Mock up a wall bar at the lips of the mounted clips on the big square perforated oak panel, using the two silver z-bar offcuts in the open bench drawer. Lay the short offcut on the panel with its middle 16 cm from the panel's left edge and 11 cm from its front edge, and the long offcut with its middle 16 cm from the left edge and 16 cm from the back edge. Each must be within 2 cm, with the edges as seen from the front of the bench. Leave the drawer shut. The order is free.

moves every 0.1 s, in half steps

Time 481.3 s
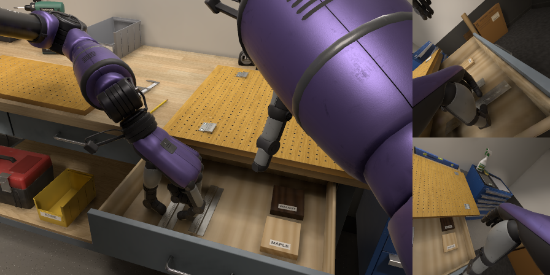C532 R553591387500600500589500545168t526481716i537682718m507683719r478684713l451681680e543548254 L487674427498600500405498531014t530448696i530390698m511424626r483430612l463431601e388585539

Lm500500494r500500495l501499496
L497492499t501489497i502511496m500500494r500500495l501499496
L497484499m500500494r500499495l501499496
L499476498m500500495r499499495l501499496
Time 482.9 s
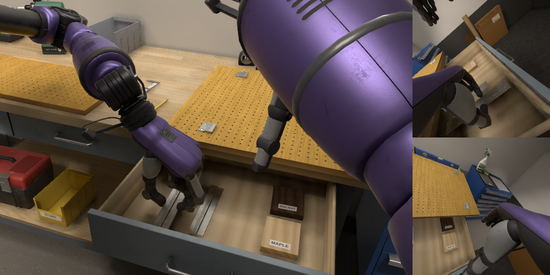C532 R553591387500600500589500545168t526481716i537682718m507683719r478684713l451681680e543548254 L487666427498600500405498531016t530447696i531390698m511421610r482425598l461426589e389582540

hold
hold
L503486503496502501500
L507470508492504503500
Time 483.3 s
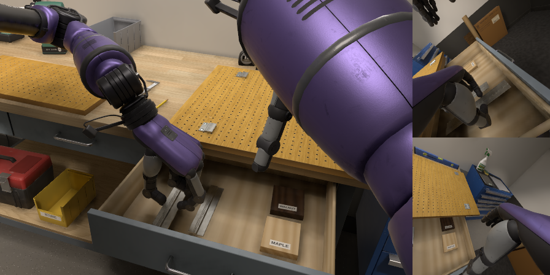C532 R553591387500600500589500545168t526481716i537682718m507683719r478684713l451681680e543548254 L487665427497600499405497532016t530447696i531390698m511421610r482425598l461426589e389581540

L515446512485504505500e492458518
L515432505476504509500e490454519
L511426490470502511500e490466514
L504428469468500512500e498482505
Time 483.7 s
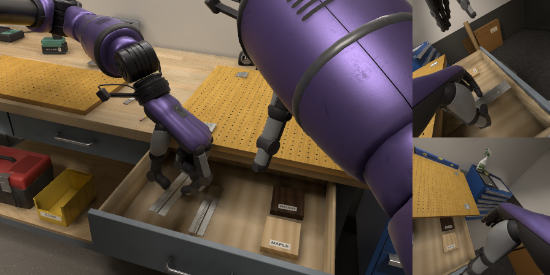C532 R553591387500600500589500545168t526481716i537682718m507683719r478684713l451681680e543548254 L490650425489597481407497536016t530447696i531390698m511421610r482425598l461426589e386572544

L499426449475500507500e516486496
L495420438488498502500
L494416430502498499500
L494414430513500495500
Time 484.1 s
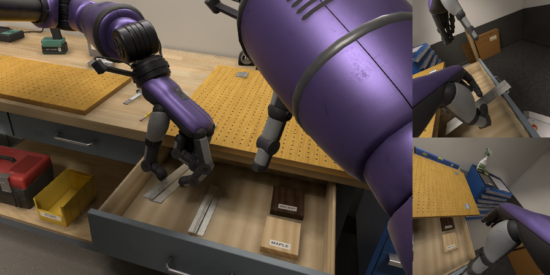C532 R553591387500600500589500545168t526481716i537682718m507683719r478684713l451681680e543548254 L489632412488596474406498535016t530447696i531390698m511421610r482425598l461426589e392567543

L502424453524502491500
L512436479532502488500e586434461
L517446500535502490500e573432465
L521454516533502490500e554438472
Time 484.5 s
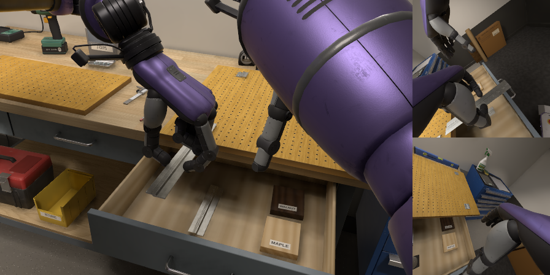C532 R553591387500600500589500545168t526481716i537682718m507683719r478684713l451681680e543548254 L492620409496600493406498534016t530447696i531390698m511421610r482425598l461426589e409553535

L526472550523502494500
L534490583512502498500
L537500602
L536502606
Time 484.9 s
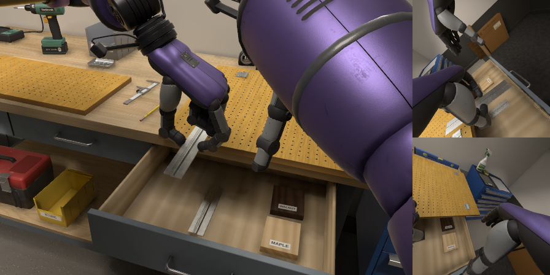C532 R553591387500600500589500545168t526481716i537682718m507683719r478684713l451681680e543548254 L501617429498600505406496535016t530447696i531390698m511421610r482425598l461426589e406547538

L535502604e439510532
L535504602e446506528
L535504602e458510519
L535504604e465514515
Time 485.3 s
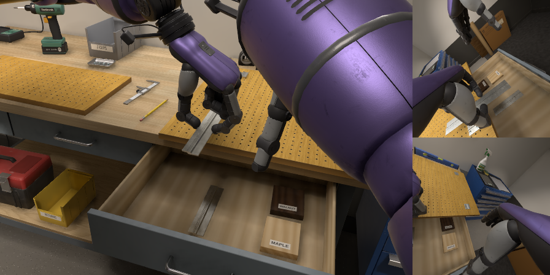C532 R553591387500600500589500545168t526481716i537682718m507683719r478684713l451681680e543548254 L509618451497600504407496536016t530447696i531390698m511421610r482425598l461426589e393548545

L537502602e471512513
L534502600499498498500e479512507
L534504600e485512505
L537502602e491510503
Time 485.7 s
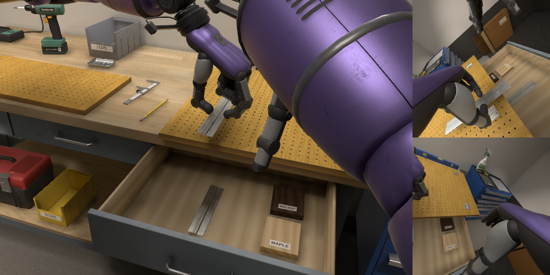C532 R553591387500600500589500545168t526481716i537682718m507683719r478684713l451681680e543548254 L518619474497600502407496536016t530447696i531390698m511421610r482425598l461426589e385548548

L534504600e498510501
L536502600
L536502600
L534502600501498497500
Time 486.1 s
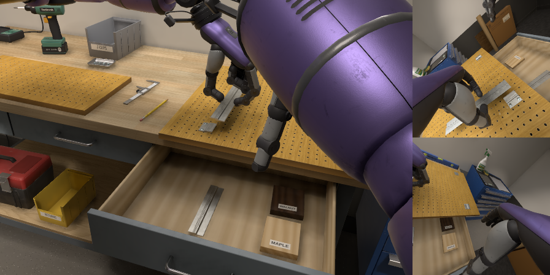C532 R553591387500600500589500545168t526481716i537682718m507683719r478684713l451681680e543548254 L527620497497600502407496536016t530447696i531390698m511421610r482425598l461426589e383550549

L534502600
L536502600
L535504598503496497500e537512485
L535504598e544508482
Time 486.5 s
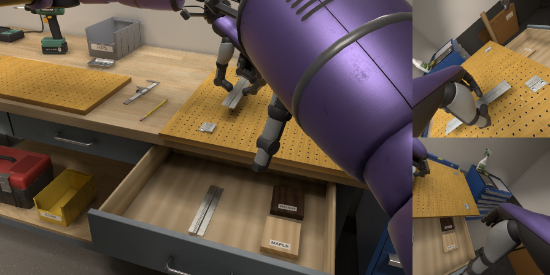C532 R553591387500600500589500545168t526481716i537682718m507683719r478684713l451681680e543548254 L535622519496600500407496536016t530447696i531390698m511421610r482425598l461426589e386551548

L536502600503498497500e551510477
L535502598e563512473
L535506596e568512469
L532512588
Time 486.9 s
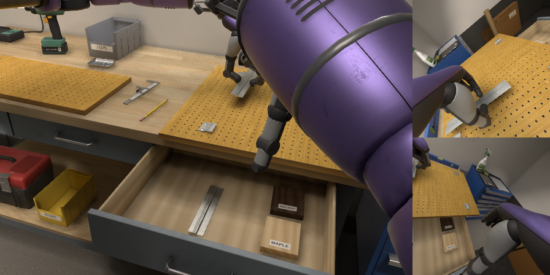C532 R553591387500600500589500545168t526481716i537682718m507683719r478684713l451681680e543548254 L544623541496600499407497536015t530447696i531390698m511421610r482425598l461426589e395552544

L524526566
L512538540
L504538518
L501526502506498498500t500492498i501509496
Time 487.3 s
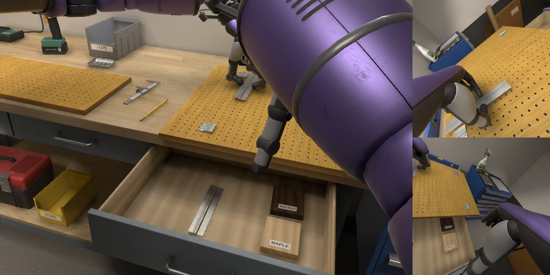C532 R553591387500600500589500545168t526481716i537682718m507683719r478684713l451681680e543548254 L547631550497600500407497535016t530447696i531390698m511421610r482425598l461426589e401556540

L498510494t500497499i500503499l501500500
Lt500501500i500499501l500500501
Lt500502500i500497501l500500501
Lt500504500i500496501l501500500
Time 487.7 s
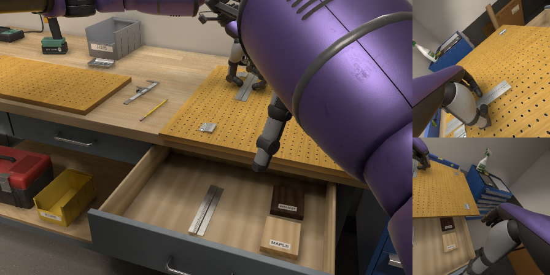C532 R553591387500600500589500545168t526481716i537682718m507683719r478684713l451681680e543548254 L547631550497600501406497535017t530449696i531390698m511421610r482425598l461426590e400557541

L499502496t499505500i499494500l501500500
Lt499506500i498489500m500502509r501504505l502503504
Lt499504500i498489500m500504513r501505507l501502505
Li498491501m500503513r501501509l501504509
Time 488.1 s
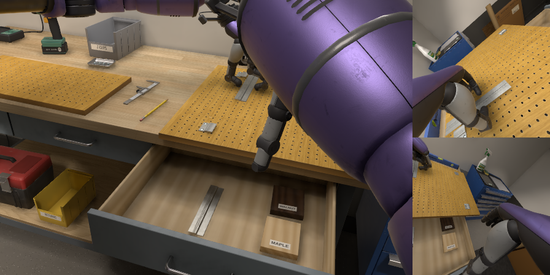C532 R553591387500600500589500545168t526481716i537682718m507683719r478684713l451681680e543548254 L547632550498600501406497535026t529455696i529382697m511423617r483429603l462429593e400557541

Li498494501m500500510r500501506l500501504
Lm500499507l500501503
Lm500499505r499500504l501500503
Li499499502r500500504l501500503
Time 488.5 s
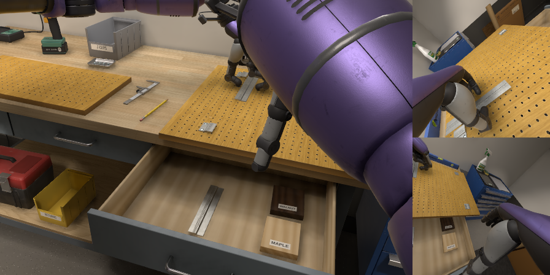C532 R553591387500600500589500545168t526481716i537682718m507683719r478684713l451681680e543548254 L547631550498600501406498535028t529455696i528378697m511423629r483429610l462430599e400557541

Ll501500503
Li499500502m500500501r500500504l501500503
L497500497
L496486495i500500501r500501503l501501502
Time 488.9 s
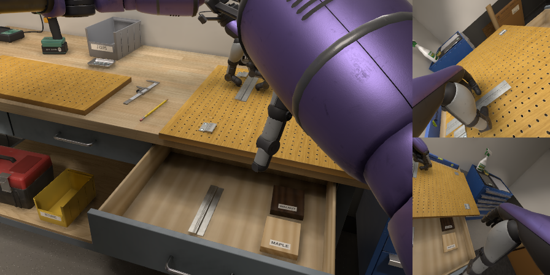C532 R553591387500600500589500545168t526481716i537682718m507683719r478684713l451681680e543548254 L547631550498600501406498535028t529455696i528378699m511423630r483429614l463431603e400557541

L494470489i500501500l501501502
L490450467i500502499e520480491
L483444442i501502499
L475462418500498500500i500502499
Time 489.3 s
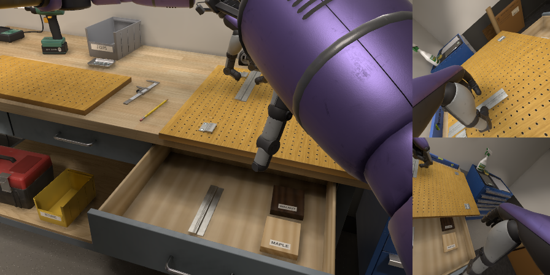C532 R553591387500600500589500545168t526481716i537682718m507683719r478684713l451681680e543548254 L545621541498600502406498534027t529455696i529380698m511423630r483430616l463432604e396552543

L469488401
L467504395i500501500
L468502394e508504497
L468498393497502503500
